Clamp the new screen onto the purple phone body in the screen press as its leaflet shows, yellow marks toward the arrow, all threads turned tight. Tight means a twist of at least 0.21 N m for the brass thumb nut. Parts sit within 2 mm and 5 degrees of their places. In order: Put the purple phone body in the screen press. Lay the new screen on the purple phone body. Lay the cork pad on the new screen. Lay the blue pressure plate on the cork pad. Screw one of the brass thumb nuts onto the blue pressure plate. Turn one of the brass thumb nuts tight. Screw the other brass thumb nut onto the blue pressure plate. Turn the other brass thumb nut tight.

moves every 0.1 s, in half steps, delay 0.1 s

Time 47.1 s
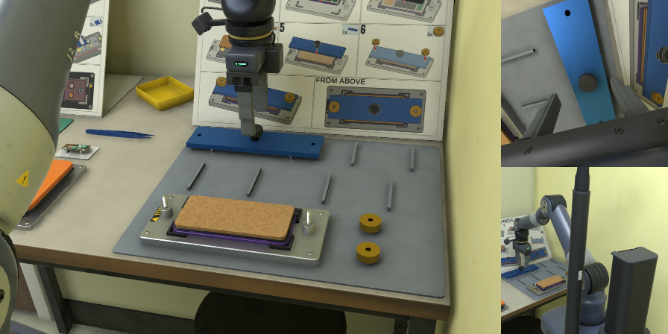C532 R495604451500600500525500597072e467505381

hold
hold
hold
R499504497
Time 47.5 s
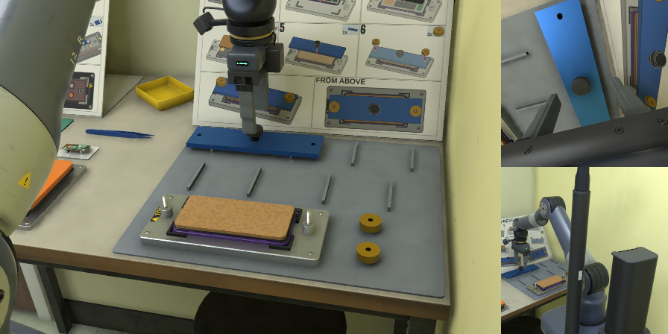C532 R495604452500600501525499597072e467506382

R497512496
R497524494
R497532494
R496530495
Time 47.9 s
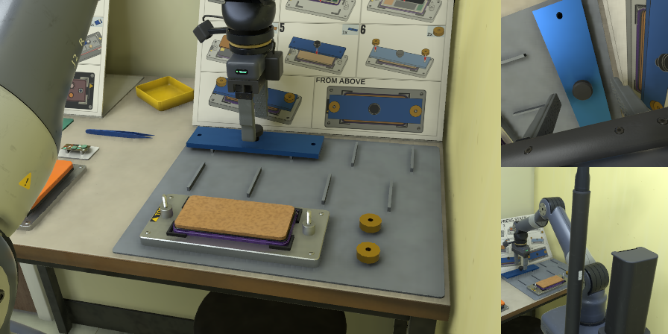C532 R494609451500600501525499597072e468508383

R497524496
R499516497
R499510497
hold
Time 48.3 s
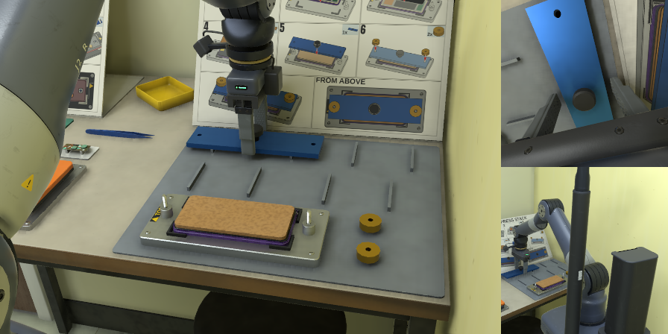C532 R494613451500600501525499597072e468509384

hold
R501498498500502500460
R501498498500502500460
R501498498500500500460
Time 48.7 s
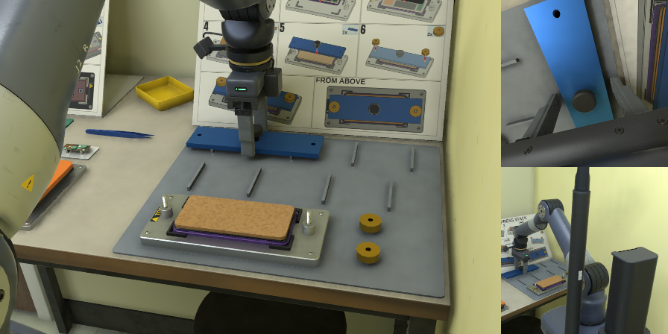C532 R494613451500600501525499597063e468510384

R501498498502500501460
R501498498502500501490
R499498497500500500490
R499500497500500500490
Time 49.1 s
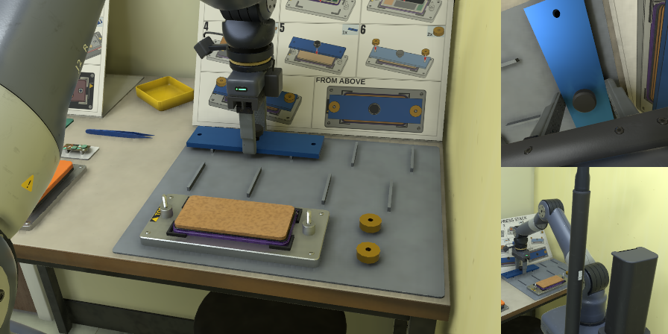C532 R494613451500600501525499597058e468509384

hold
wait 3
R501486498
R499472497
R499454493
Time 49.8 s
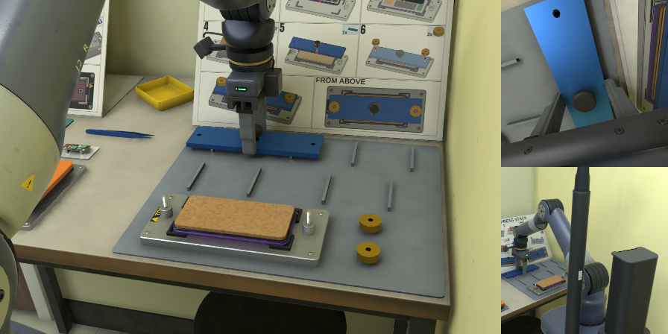C532 R494612451500600501526499597058e468508383

R499442481
R496454459
R492474436
R490488415
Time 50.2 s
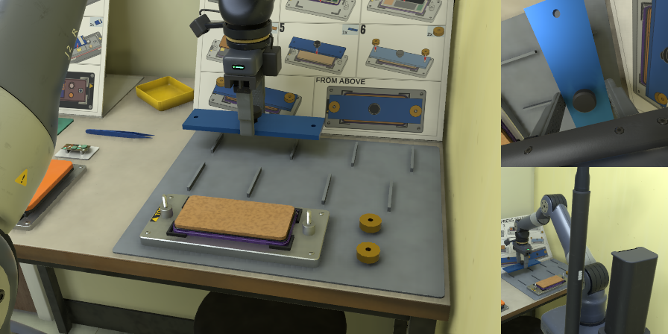C532 R493603445500600501525499597058e466499376

R490492403
R487496399
R487496399
R488496397
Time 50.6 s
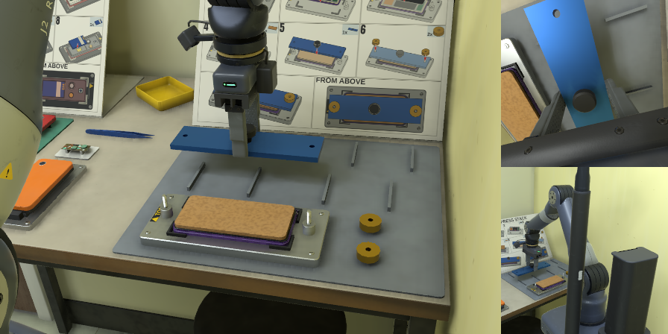C532 R491602424500600501525499597058e464488363

R486496401498498499500
R488496406
R489496416
R493498439
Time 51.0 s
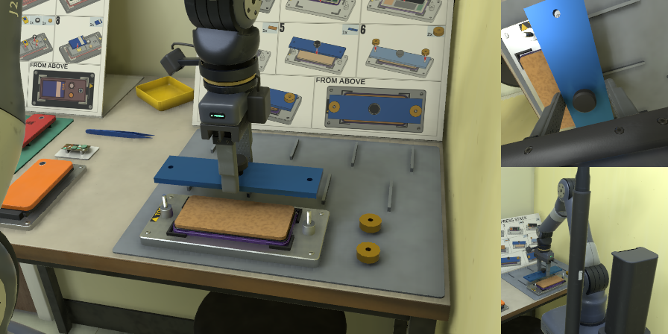C532 R489602404501600501525499597058e461480352

R494498462
R498498483
hold
hold
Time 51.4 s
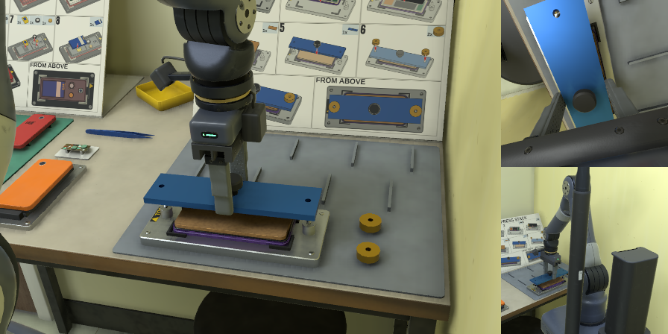C532 R488602397501600501525499597058e461479349

hold
hold
R499502497
R499506497
R501510498
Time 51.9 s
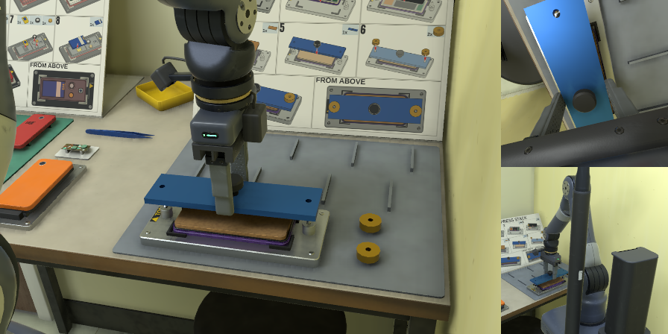C532 R488603397501600500525499597058e461479349

R501514498
R501516498
R501516498
R500514500
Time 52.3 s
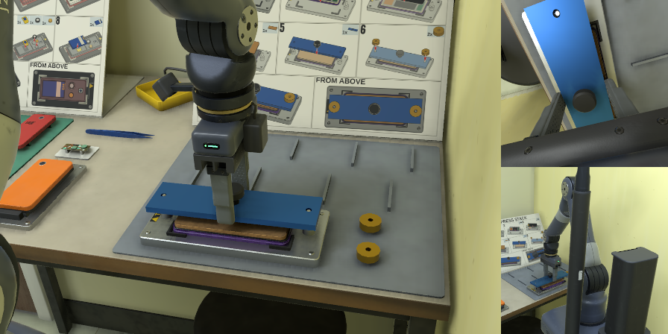C532 R488607397501600500525499597058e463481352

R498510499
hold
hold
R501498498
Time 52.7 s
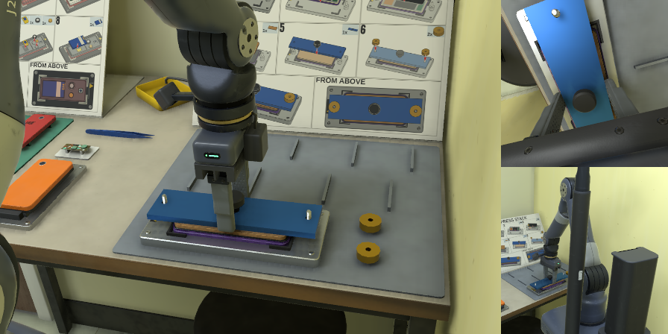C532 R488609397501600500525499597058e463482353

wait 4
R501500498
hold
hold
R501502498500500500512
hold
R500500500
hold
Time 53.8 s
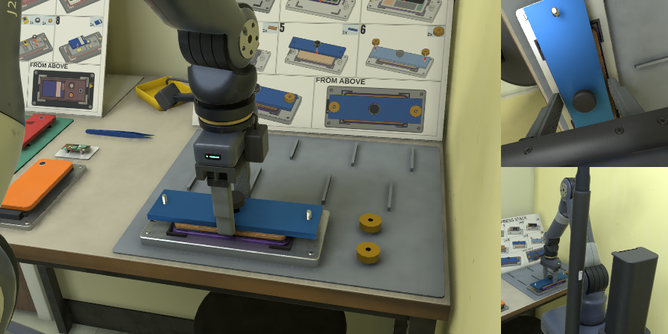C532 R488609397501600500525499597070e463482353

hold
hold
R501486498
R502470497500498500469
R510458494500490500500
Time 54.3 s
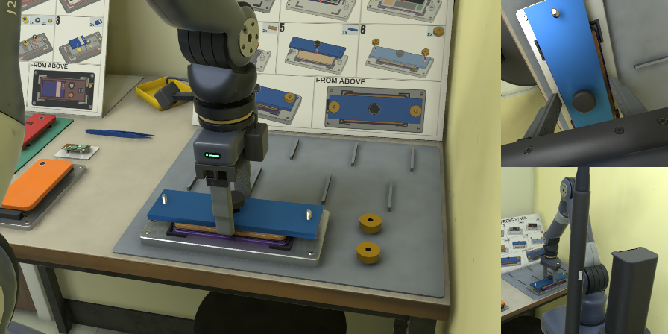C532 R488607397501600500525499597069e462480351

R521458491500476500500
R541472484500450500500
R559488476502426501500
R571498471502412501500
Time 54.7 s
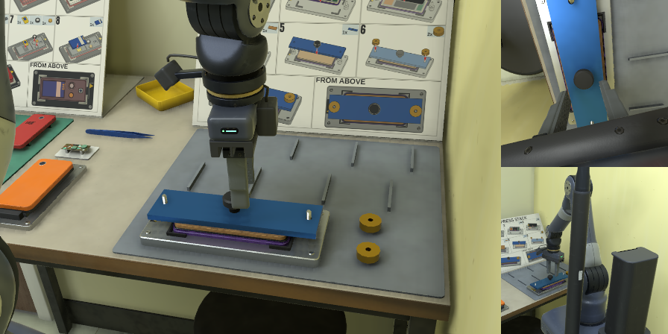C532 R495600394501600501497499600039e464479346

R576500467500406500500
R578500468498404499500
R578500468501402498500
R577500469501404498500
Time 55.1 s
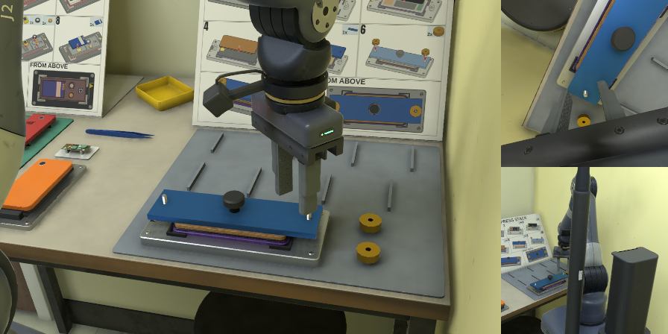C532 R512600388500600501433499574039e472481344

R572502469501410498500
R558512475498426499500
R540524481498448499500
R521530491500472500500
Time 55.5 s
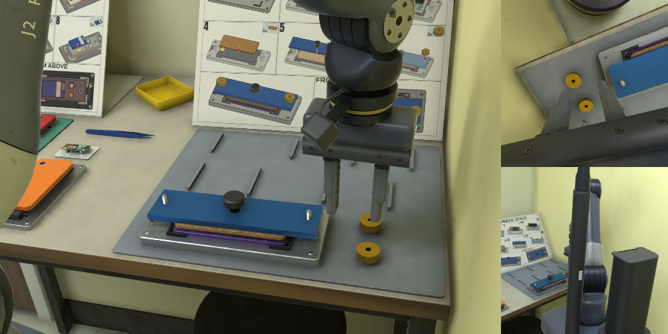C532 R526602382500600501403499523039e480484344

R506528497501490498500
R501518498
hold
hold
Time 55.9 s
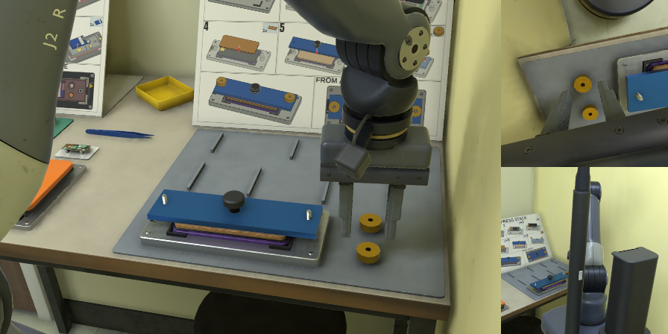C532 R528607381500600501401500514039e482486346

hold
hold
R501508498500494500500
R501520498500490500500
R501530498498490499500
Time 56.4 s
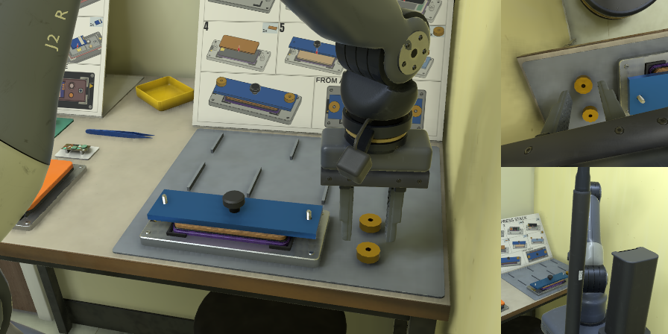C532 R528609381500600501401500511039e483487346

R501534498498490499500
R501526498500494500500
R499516497
R498506499
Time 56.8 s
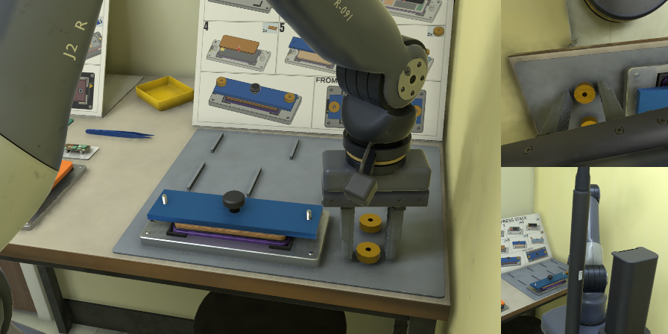C532 R528615381500600501400500506039e486490349

hold
hold
R498500499500500500461
hold
hold
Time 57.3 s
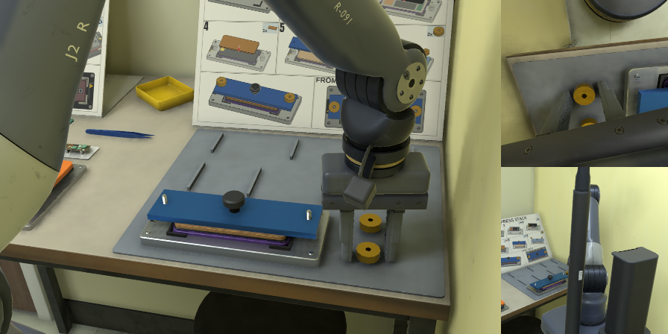C532 R528615381500600501400500506030e486490349

R501498498
hold
hold
hold
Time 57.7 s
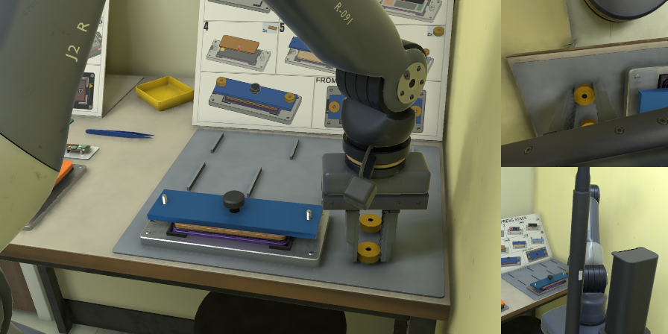C532 R528615381500600500400500506027e486490349

R498486499
R498468499
R498444499500498500500
R497432501500492500500
R493442505500472500500
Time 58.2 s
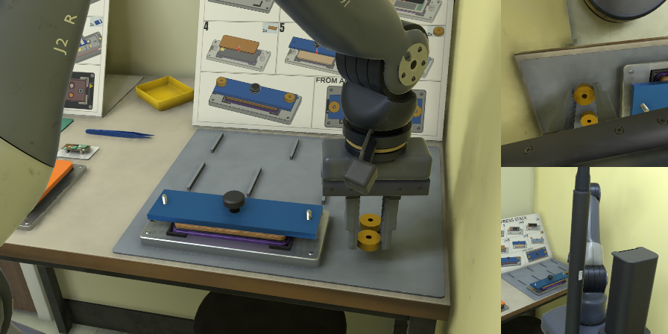C532 R528607381500600501400500505027e481485345

R487462507500450500500
R481482510502428501500
R474494513502414501500
R472498517500406500500
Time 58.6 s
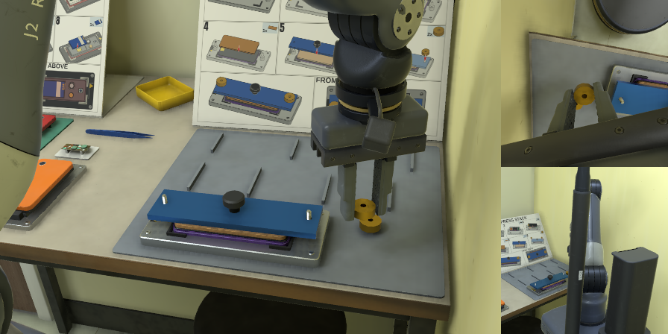C532 R524600383500600501407500463027e477483344

R473500515500404500500
R474500513502404501500
R473500512502404501500
R472498514501404498500
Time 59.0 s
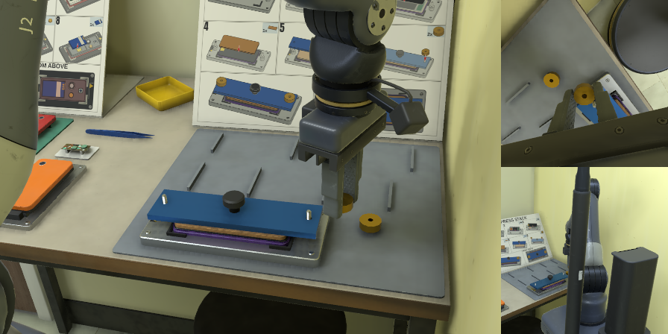C532 R519600386499600501455501410027e474482345

R473498515501404498500
R474500513500410500500
R477504512500416500500
R483510509502438501500
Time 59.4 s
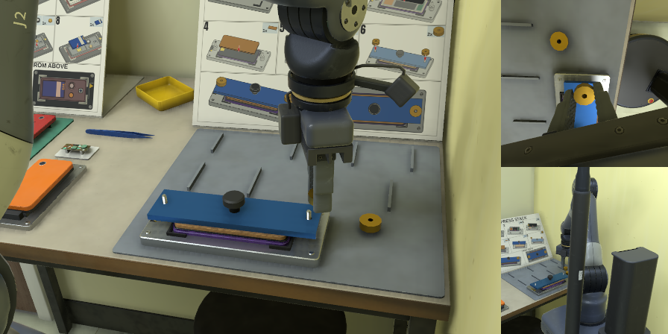C532 R513600390500600500524500403027e472481346

R490516506502462501500
R495510502500482500500
hold
hold
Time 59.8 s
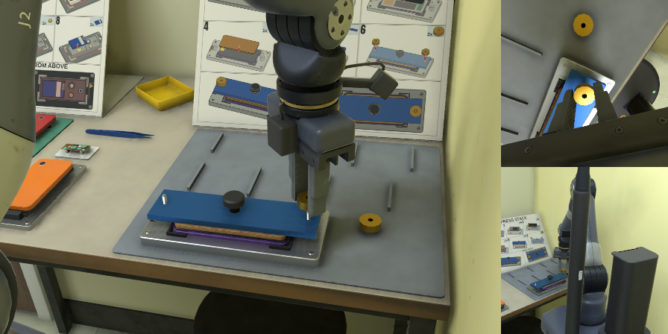C532 R511602391500600501548501412027e472482348

hold
R499502497
R502506497501500498500
R502510497
R499512497
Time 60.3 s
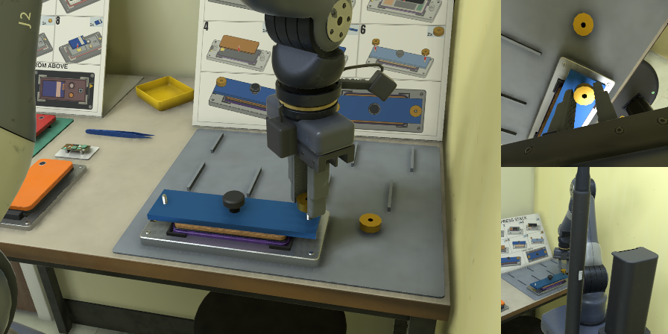C532 R511603391501600501548501412027e472483348

R498510499
R500506500
R501502498
hold
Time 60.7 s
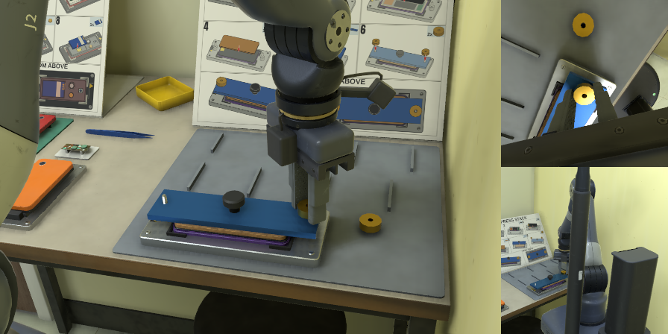C532 R511605391501600501548501412027e473483349

hold
R499502497500544500500
R499502497500590500500
R499502497499608502500
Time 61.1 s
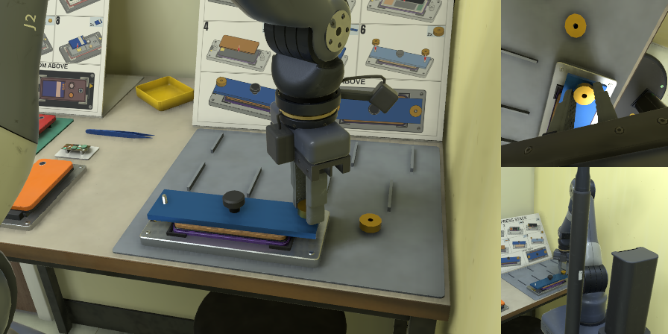C532 R511605391501600501517501401027e473483349

R499502497499608502500
R499502497500610500500
R499502497500610500500
R499502497502610501500
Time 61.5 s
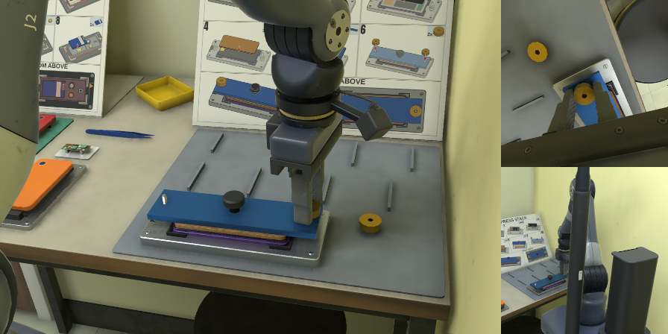C532 R511605391501600501440501420027e473483349

R499502497502608501500
R499500497499606502500
R499500497499608502500
R499500497500608500500
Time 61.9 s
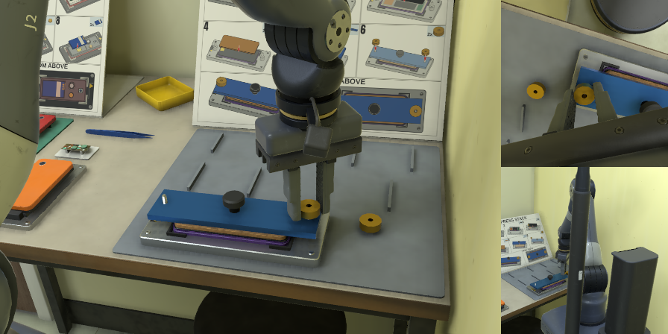C532 R511605391501600501401501488027e473483349

R499500497502608501500
R499500497502608501500
R499500497499608502500
R499500497501608503500
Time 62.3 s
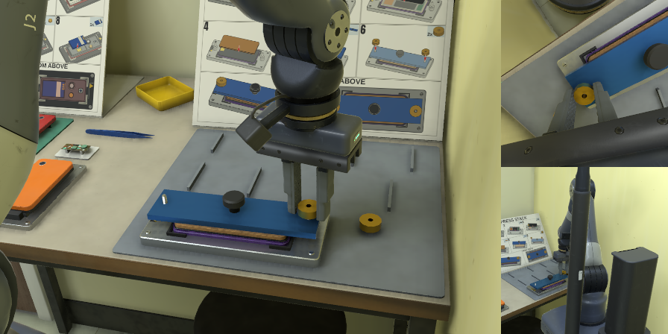C532 R511605391501600501423500564027e473483349

R499500497502606501500
R499500497502608501500
R497500496502608501500
R497500496502608501500
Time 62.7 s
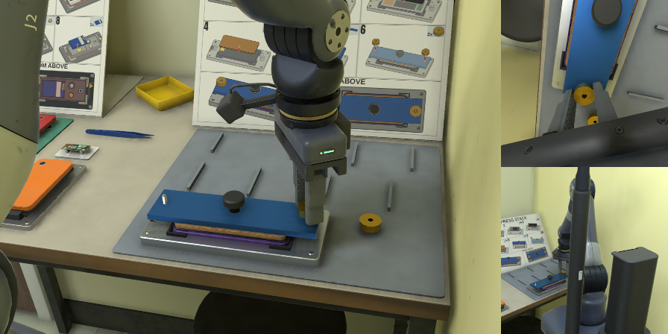C532 R511605391501600501493499600027e473483349

R499500497502608501500
R499500497501606503500
R499500497502608501500
R499500497500608500500
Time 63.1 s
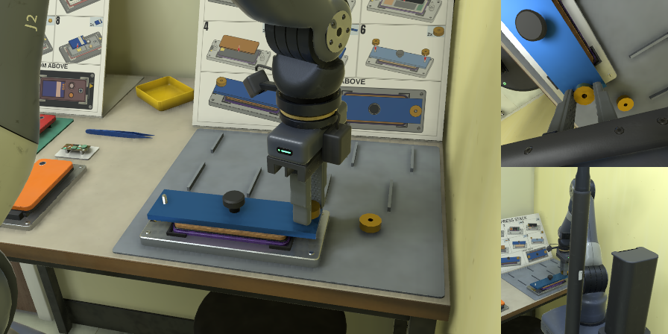C532 R511605391501600501568498574027e473483349

R498500499500608500500
R498500499500606500500
R498500499499608502500
R499500497500606500500
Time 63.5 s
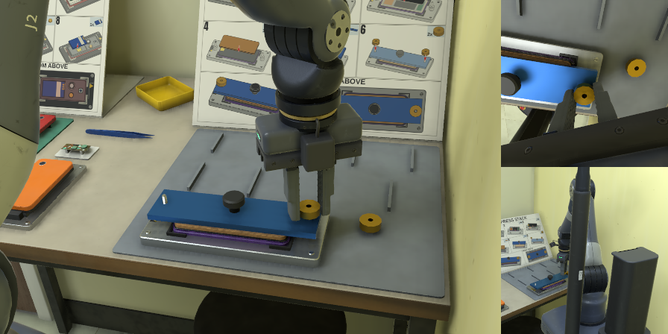C532 R511605391501600501600499501027e473483349

R499500497502600501500
R499500497502562501500
hold
hold
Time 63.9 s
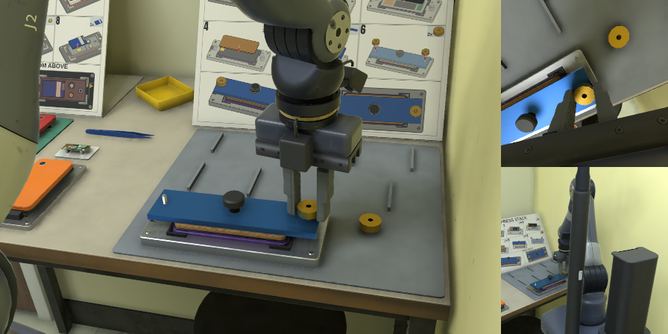C532 R511606391501600501589500455027e473483349

hold
R499500497499500502510
hold
hold
R500498500
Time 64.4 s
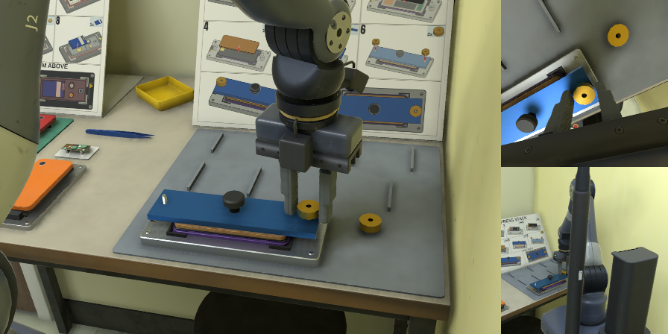C532 R511606390500600500589500454037e473483349

R500498500501476498500
R500500500501432498500
R500500500500404500500
R500498500500394500500
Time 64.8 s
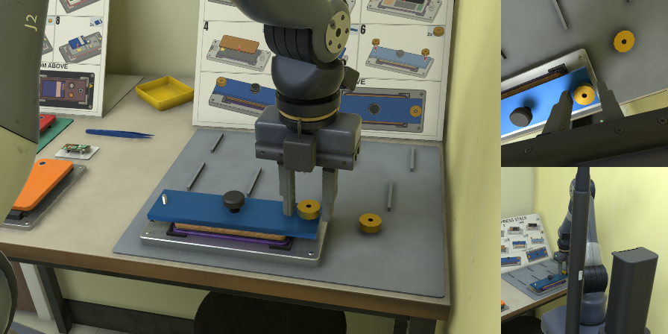C532 R511606391501600501599499486037e473483349

R499498497500396500500
R499500497500394500500
R501500498500394500500
R500498500500394500500
